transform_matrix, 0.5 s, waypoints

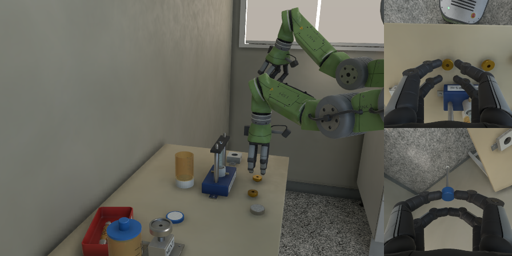R 537 -414 250, 31 -15 -94, 43 90 0, 17, tips 18 -16 131, 18 17 131, -18 5 130, -18 -6 130. L 447 -66 48, 0 1 -100, -21 98 1, 23, tips 19 19 147, 18 -19 147, -18 -19 146, -18 19 146. Base. Camera 119 940 519, 47 -83 -31, -87 -49 0
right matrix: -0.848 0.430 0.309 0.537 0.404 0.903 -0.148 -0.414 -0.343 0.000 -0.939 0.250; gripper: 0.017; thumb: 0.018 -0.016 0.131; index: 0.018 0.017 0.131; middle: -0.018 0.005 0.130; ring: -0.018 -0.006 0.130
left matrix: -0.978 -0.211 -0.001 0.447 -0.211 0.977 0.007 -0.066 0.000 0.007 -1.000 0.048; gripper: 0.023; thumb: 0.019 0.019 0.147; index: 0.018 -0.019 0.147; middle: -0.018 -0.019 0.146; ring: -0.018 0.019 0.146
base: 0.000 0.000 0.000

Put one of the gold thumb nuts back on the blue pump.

right gripper: 0.003; thumb: 0.019 -0.002 0.122; index: 0.019 -0.006 0.115; middle: -0.018 -0.015 0.115; ring: -0.018 0.014 0.115
left matrix: -0.976 -0.216 0.003 0.447 -0.216 0.976 0.003 -0.066 -0.004 0.002 -1.000 0.015; gripper: 0.022; middle: -0.018 -0.019 0.147; ring: -0.018 0.019 0.147
